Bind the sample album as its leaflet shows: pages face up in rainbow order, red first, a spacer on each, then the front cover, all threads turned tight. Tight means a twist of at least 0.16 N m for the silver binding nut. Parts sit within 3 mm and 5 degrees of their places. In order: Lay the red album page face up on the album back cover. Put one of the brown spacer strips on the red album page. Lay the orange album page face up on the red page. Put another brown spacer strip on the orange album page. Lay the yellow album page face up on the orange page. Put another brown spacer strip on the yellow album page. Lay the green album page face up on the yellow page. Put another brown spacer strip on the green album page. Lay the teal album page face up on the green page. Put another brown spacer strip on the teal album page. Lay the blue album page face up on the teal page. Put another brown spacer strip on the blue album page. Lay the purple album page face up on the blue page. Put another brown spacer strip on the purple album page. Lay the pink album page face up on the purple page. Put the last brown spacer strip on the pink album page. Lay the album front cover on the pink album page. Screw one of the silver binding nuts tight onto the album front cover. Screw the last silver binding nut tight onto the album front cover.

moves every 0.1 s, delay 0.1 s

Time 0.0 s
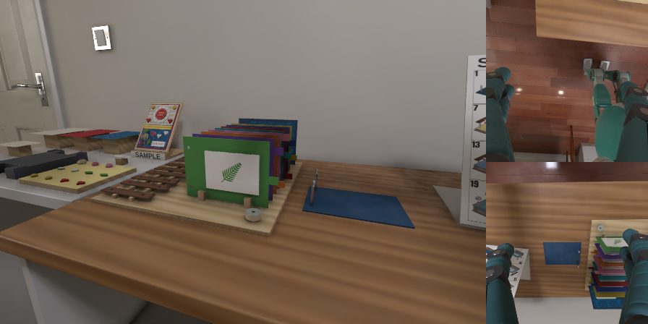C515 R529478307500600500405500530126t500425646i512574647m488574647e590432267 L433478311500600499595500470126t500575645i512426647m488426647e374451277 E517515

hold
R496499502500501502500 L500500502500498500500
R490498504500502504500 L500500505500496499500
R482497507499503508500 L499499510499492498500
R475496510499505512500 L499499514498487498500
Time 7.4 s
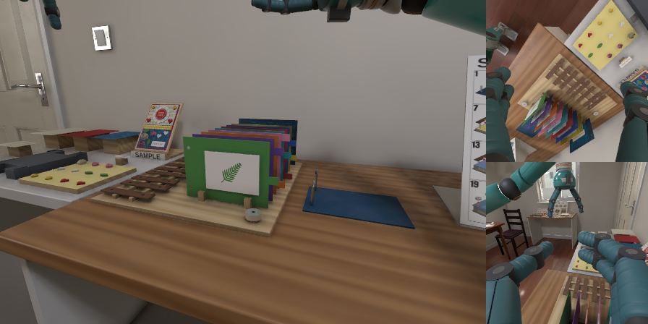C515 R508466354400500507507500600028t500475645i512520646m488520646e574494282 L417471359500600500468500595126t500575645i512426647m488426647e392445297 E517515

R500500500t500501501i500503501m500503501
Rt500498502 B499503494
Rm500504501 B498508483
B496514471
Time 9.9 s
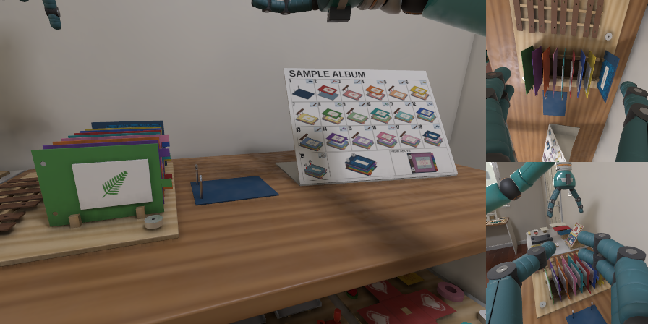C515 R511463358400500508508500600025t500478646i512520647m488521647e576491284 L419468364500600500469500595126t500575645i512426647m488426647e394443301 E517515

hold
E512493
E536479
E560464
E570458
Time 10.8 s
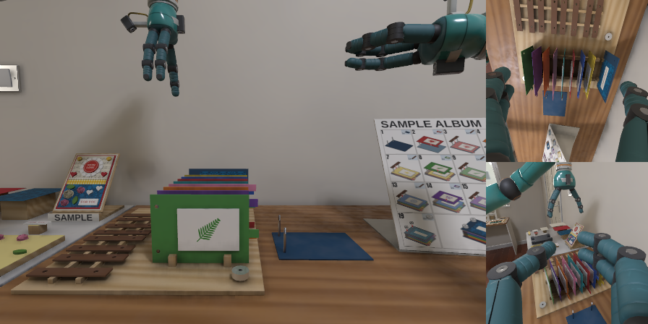C505 R546465344407500536536500593025t500478646i512520647m488521647e588493255 L461470375500600500498500600126t500575645i512426647m488426647e418444323 E535505

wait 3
L500499500t500499500i500501500m500501500
L502495500t500491500i500509500m500509500
L504490502t500488500i500512500m500512500
L511489505t500489500i500511500m500511500
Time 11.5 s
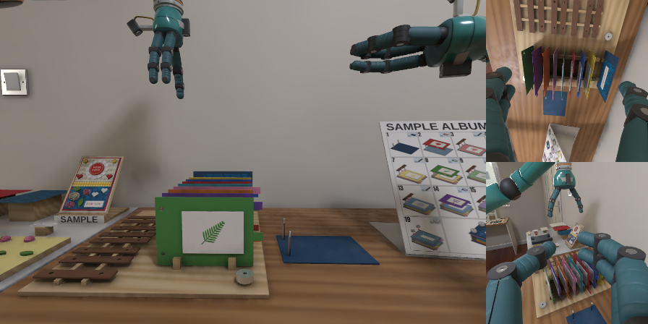C504 R548466343407500537537500593025t500478646i512520647m488521647e588493253 L463469376500600500499500600126t500572646i512429647m488429647e420444324 E536504

L518493508500501500500t500492500i500511500m500511500e520487502
L520510509t500494500i500511500m500511500e515497504
R500501500 L517528508500501500500t500494500i500511500m500511500e505509505
R500507500 L512541506t500494500i500511500m500511500e496515504
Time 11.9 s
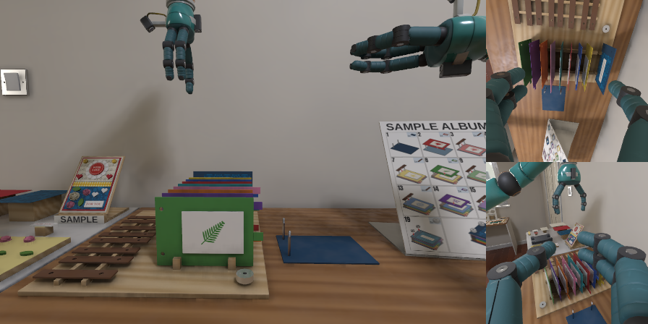C504 R548466343407500537537500593025t500478646i512520647m488521647e588493253 L470468379500600500500500600098t500559646i512444647m488444647e427441326 E536504

R500515501 L509545505t500493500i500511500m500511500e493514503
R501527500 L508546504t500492500i500511500m500511500
R501536500 L508546504501501500500t500492500i500511500m500511500
R502542501500501500500 L506547503t500491500i500512500m500512500
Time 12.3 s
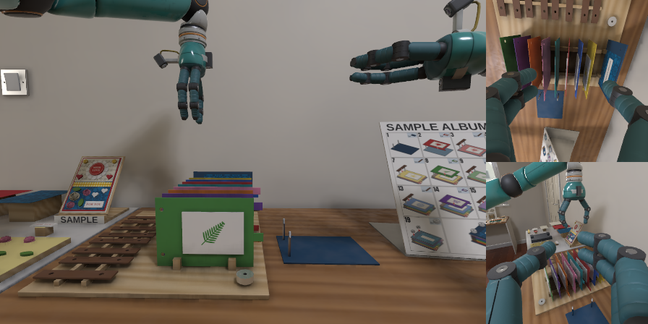C504 R548472343407500537537500593025t500478646i512520647m488521647e588497252 L474487381500600500501500600076t500551646i512458647m488458647e426447327 E536504

R502542501 L505547503t500491500i500512500m500512500
R502542501 L504544503t500491500i500512500m500512500
R501540501 L504540502t500489500i500513500m500513500
R500530501 L503529501t500488500i500513500m500513500
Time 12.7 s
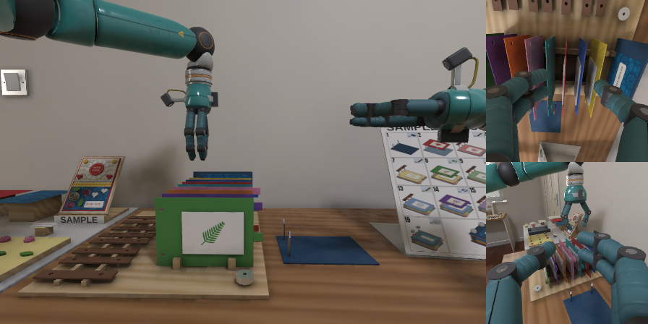C504 R549493343408499538538500592025t500478646i512520647m488521647e585507250 L477510383500600500502500600048t500539646i512474647m488474647e424455329 E536504

R499519501500501500500 L501518500t500487499i500506499m500506499
R498509500 L500508500t500487499i500506499m500506499
Lt500487500i500504500m500504500
R500500500 Lt500497499i500504499m500504499
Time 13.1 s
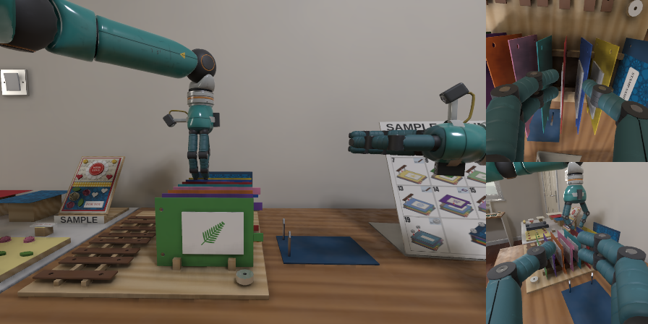C504 R549500343408499539539500592025t500478646i512520647m488521647e584509249 L477517383500600500502500600022t500523645i512483646m488483646e424457329 E536504

Lt500488495i500512496m500512496
L500501500t500497500i500501500m500501500
L500505498t500489497i500506498m500506498
L500510497t500502502i500495502m500495502
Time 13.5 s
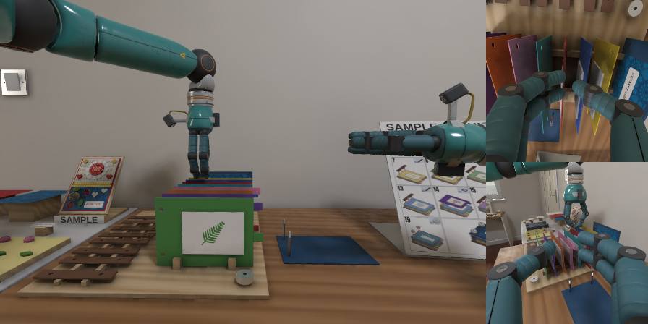C504 R549500344408499539539500592025t500478646i512520647m488521647e584509249 L477517383500600500502500600006t500514643i512491645m488491645e424457329 E536504

L500512498t500502502
L500511499
L500507499
L500503500
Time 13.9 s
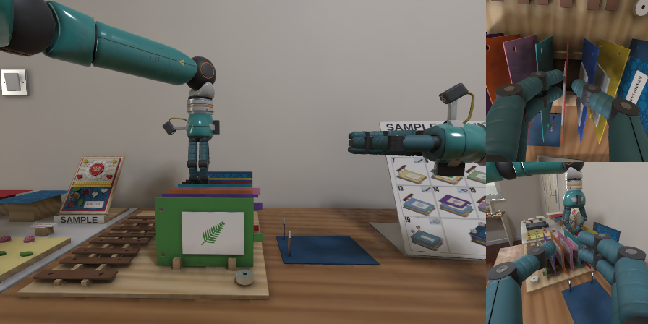C504 R549500344408499539539500592025t500478646i512520647m488521647e584509249 L477522382500600500502500600011t500515645i512487646m488487646e423458329 E536504

hold
hold
Lt500495500i500504500m500504500
hold
Lt500494500i500505500m500505500
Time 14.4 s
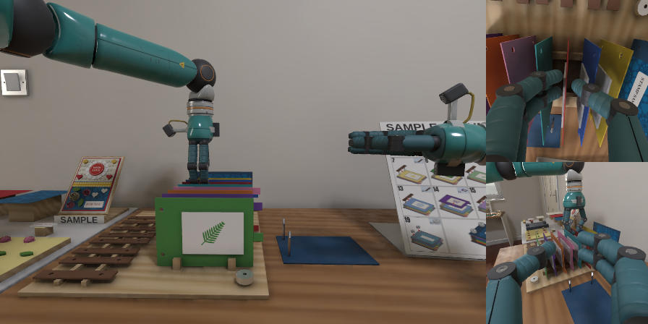C504 R549500344408499539539500592025t500478646i512520647m488521647e584509249 L477523382500600500502500600008t500513646i512488646m488488647e423458329 E536504

Lt500495500i500505500m500505500
Lt500495500i500504500m500505500
Lt500498500i500505500m500505500
Lt500495498i500502499m500503499
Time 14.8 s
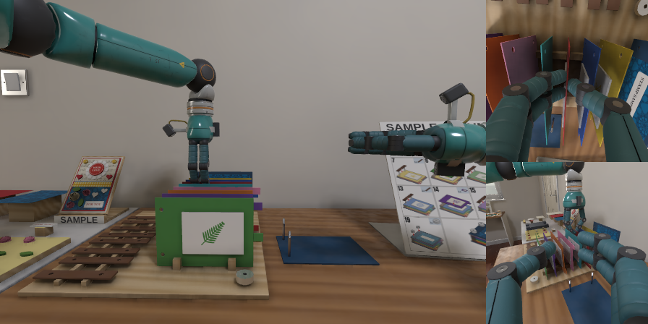C504 R549500344408499539539500592025t500478646i512520647m488521647e584509249 L477522382500600500502500600000t500508646i512493647m488493647e423458329 E536504

Lt500490495i500506497m500506497
L500500500t500486492i500508495m500508495
L500494500t500487493
L500487500t500487494i500510496m500510496
L500479500
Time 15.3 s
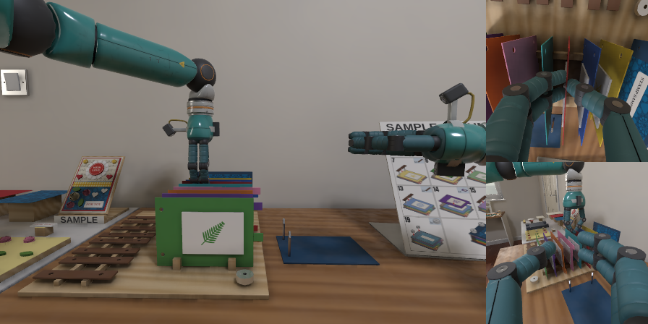C504 R549500344408499539539500592025t500478646i512520647m488521647e584509249 L477521382500600500502500600000t500506645i512493646m488493646e423458329 E536504

L499472499500501500500e501489498
L500462500e502486497
L500454500e504485497
L500451499
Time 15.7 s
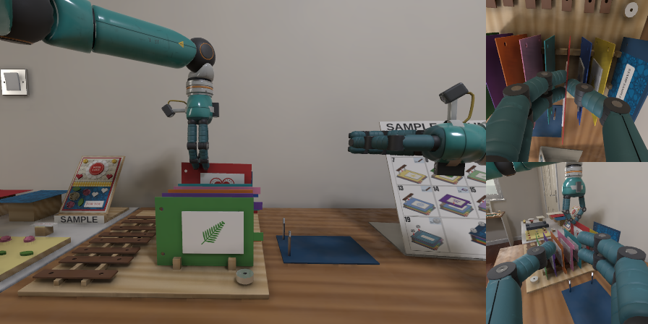C504 R549500344408499539539500592025t500478646i512520647m488521647e584509249 L477509382500600500503500600000t500507645i512493646m488493647e424454329 E536504

L500452498
L506459496499504500500
L513470492499509500500
L524484484499511500500
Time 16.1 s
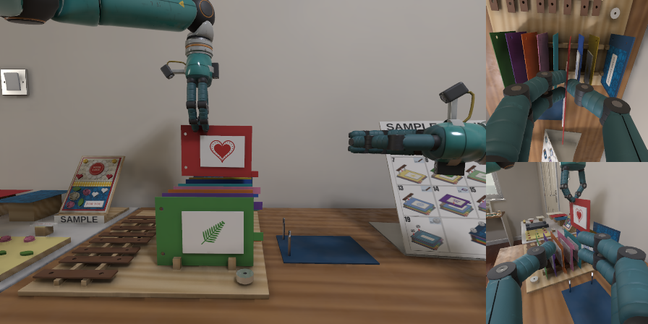C504 R549500344408499539539500592025t500478646i512520647m488521647e584509249 L478489381500600500505500600000t500507645i512493646m488493647e427448328 E536504

L535495478499511500500
L541501474498512501500
R499500500 L542502473498513501500
R495500502 L540502474498512500500e520497502
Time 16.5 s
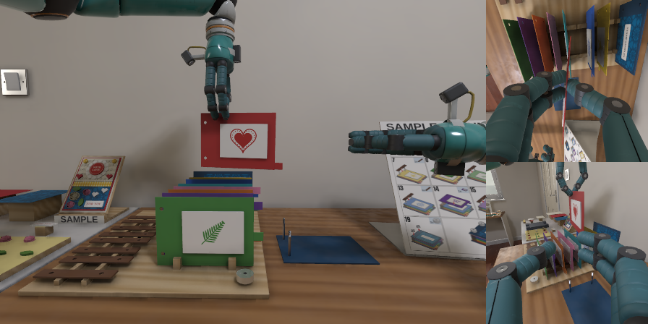C504 R549500344408499539539500592025t500478646i512520647m488521647e584509249 L492485372499600498522502597000t500507645i512493646m488493647e434446330 E536504

R489500505 L536502476499510500500e521496502
R479500509 L527501482499508500500e516498501
R471500512 L516501489499505500500
R469499513 L507500495
